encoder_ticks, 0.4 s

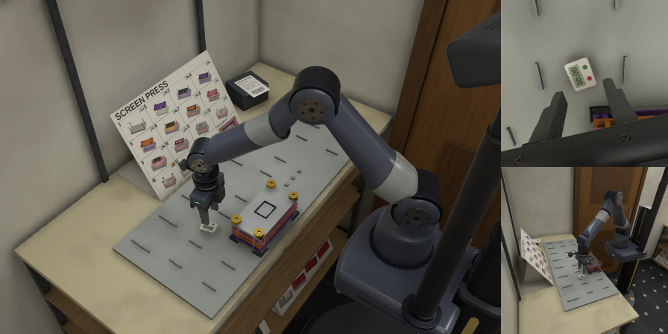R joints -24 50 76 0 54 11, 531 207 83, 0 -1 -100, 22 -98 0, 45. Torso joints 556. Base. Camera -94 852 1153, 42 -57 -71, -80 -60 -1
1778,2616,2912,2045,2667,2176,45,556,0,0,2048

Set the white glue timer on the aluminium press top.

1774,2649,2901,2046,2639,2140,45,556,0,0,2048
